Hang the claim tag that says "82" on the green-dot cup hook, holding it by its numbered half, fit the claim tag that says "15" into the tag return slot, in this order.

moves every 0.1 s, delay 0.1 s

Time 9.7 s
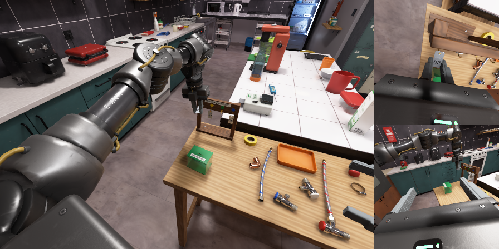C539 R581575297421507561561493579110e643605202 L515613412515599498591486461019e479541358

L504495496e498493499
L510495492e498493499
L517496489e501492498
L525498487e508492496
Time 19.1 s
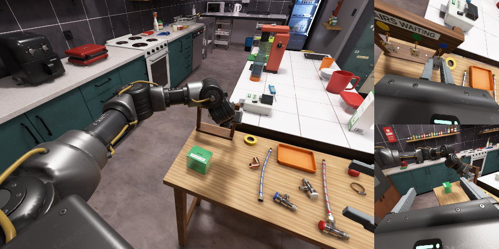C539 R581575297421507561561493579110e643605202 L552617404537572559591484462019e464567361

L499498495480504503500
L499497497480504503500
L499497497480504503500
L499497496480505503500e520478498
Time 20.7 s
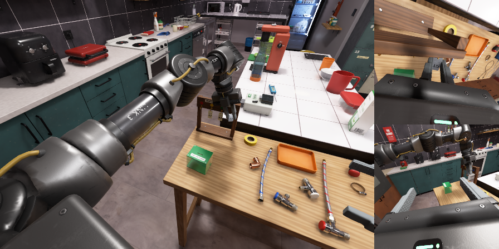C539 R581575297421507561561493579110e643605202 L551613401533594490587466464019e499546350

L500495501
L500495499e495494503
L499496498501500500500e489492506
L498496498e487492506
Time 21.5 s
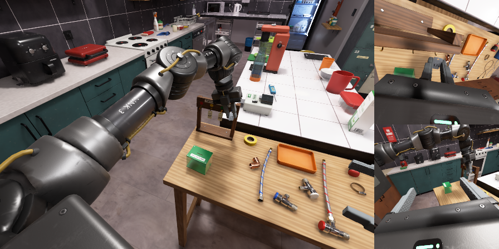C539 R581575297421507561561493579110e643605202 L551610400533594491587466463019e493542352

hold
L498502497501499500500
L497501495504498500500
L495500492507498499500e453496518
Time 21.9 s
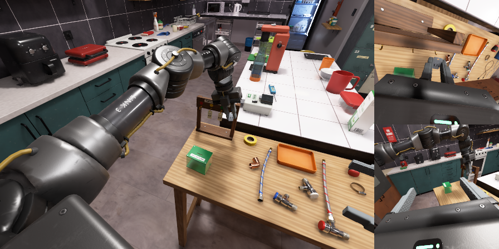C539 R581575297421507561561493579110e643605202 L550611399533594494587467464019e487542355

L494498490509498498500
L493500488511497497500
L492501488514497497500
L490504489517498497500
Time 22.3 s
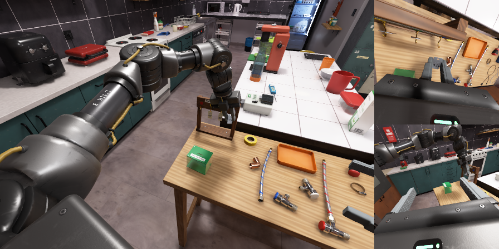C539 R581575297421507561561493579110e643605202 L548611395535593511588471462019e468542360

L489504491518499497500e464510506
L488505492518500496500e471513505
L488504493519500496500e474509503
L488504492520499496500e480508502
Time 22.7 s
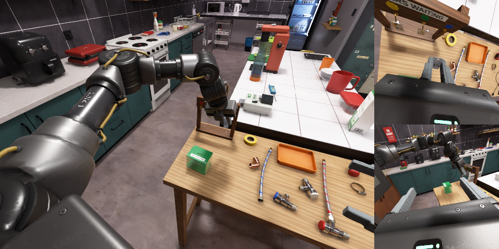C539 R581575297421507561561493579110e643605202 L543613391540585535587478456019e455546362

L487505491520499497500
L486506491519499497500
L485506490519499497500
L482508487519499496500
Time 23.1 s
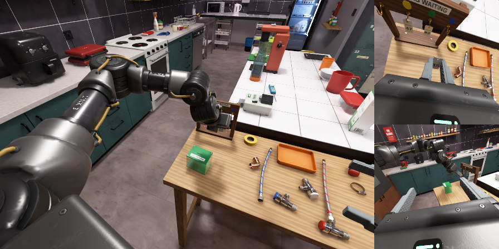C539 R581575297421507561561493579110e643605202 L537614387542570558587487453019e449550362

L478511484520499497500
L473515479519499497500
L470518476517499497500
L477515482511500498500
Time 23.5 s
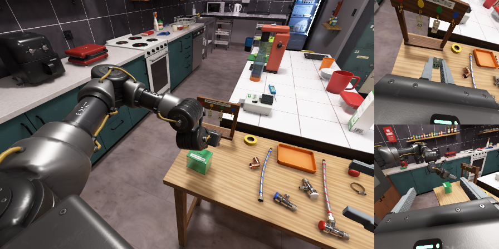C539 R581575297421507561561493579110e643605202 L527620379544550574587495451019e447559363

L487510489506500499500e509519500
L498508490502501499500e498538495
L500507491502501499500e477565488
L490506498503499500500e466565483
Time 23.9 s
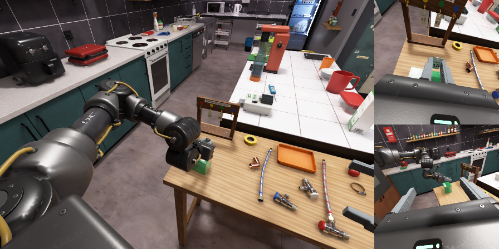C539 R581575297421507561561493579110e643605202 L524624374546546576586497450019e444575361

L484503499503498500500e474537488
L488503495503499500500e487512494
L491506491504500500500e496501498
L491508490504500500500e498498500
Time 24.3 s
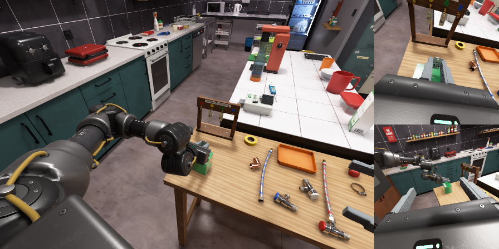C539 R581575297421507561561493579110e643605202 L519626372545542579587499451019e438584357

L493506493e498496501
L495504497e499496501
Le501495502
hold
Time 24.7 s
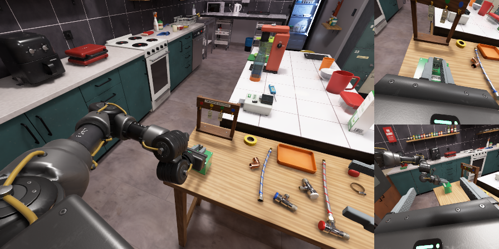C539 R581575297421507561561493579110e643605202 L517628370545540580587500451019e438583358

hold
L500500500
hold
hold
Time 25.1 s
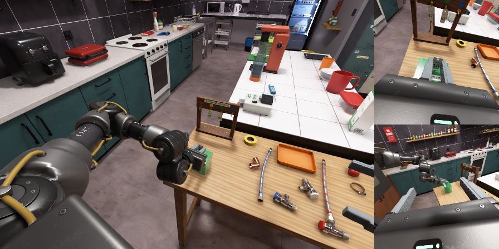C539 R581575297421507561561493579110e643605202 L517628370545540580587500451019e437582358

hold
hold
L499502499e503494503
L498503499501501500500e508491504
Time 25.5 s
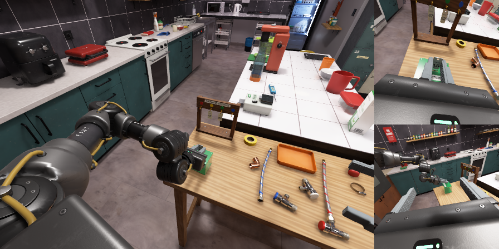C539 R581575297421507561561493579110e643605202 L517628370545540580587500451019e438581358

L498503499e509491504
L500504500500500500500e508493503
L500504502e507493503
L500504502e508493503
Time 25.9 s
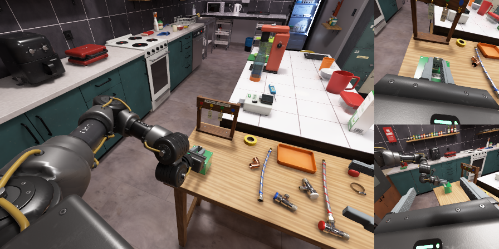C539 R581575297421507561561493579110e643605202 L517629370546540580587500450019e441578359

L501504502e509492503
L501503502e509491502
L500504501e509493502
L500505499e508495501
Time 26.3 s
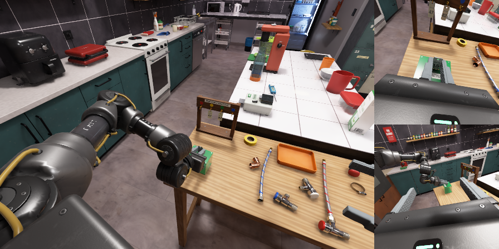C539 R581575297421507561561493579110e643605202 L517631371546540580587500450019e445575361

L500506499e508496501
L499504500e506495501
hold
L500501500
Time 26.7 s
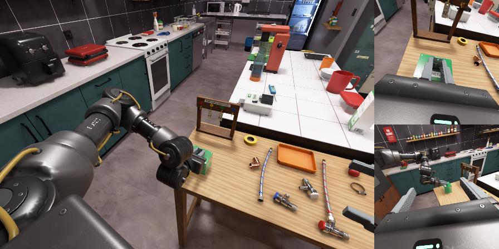C539 R581575297421507561561493579110e643605202 L517632370545540580587500450019e447573361

hold
hold
hold
L500500500500500500514
hold
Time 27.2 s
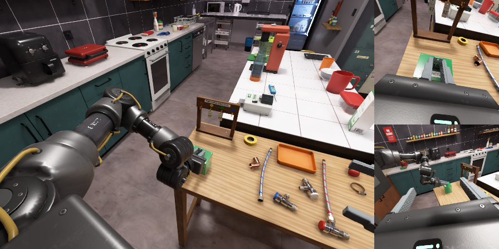C539 R581575297421507561561493579110e643605202 L517633370545540580587500450023e448573361

hold
hold
L500497500
L500492500
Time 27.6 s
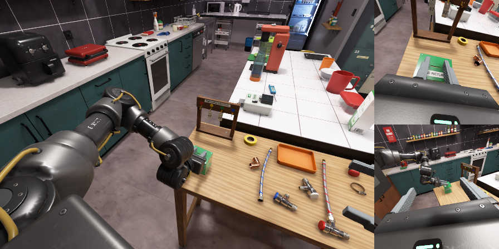C539 R581575297421507561561493579110e643605202 L517632370545540580587500450033e447573361

L499487499499500500500
L498485497498500501500
L497484496497500502500
L498484495497500502500
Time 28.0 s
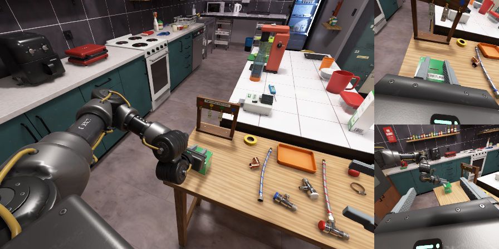C539 R581575297421507561561493579110e643605202 L516627370544543579587500451033e435575359

L499484494497501501500
L500485494497501501500
L500484496498501501500
L499484497498501501500e486513490
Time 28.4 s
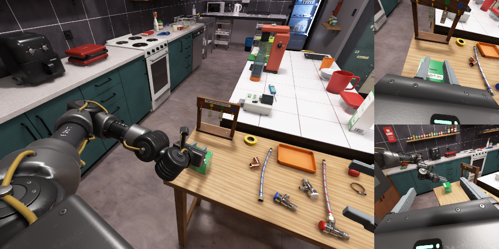C539 R581575297421507561561493579110e643605202 L516622368543547577587500451033e421581354

L499484498498500501500
L498486498498500501500
L498486498497500501500
L498484497496500502500
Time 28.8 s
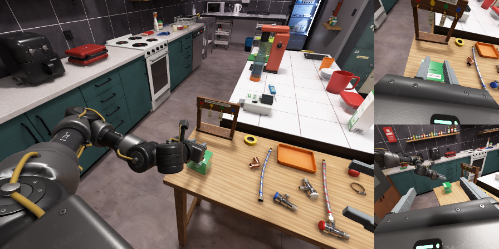C539 R581575297421507561561493579110e643605202 L515616366543551575587500451033e421585352

L498486497497500502500
L499490498498500502500
L499494499
hold
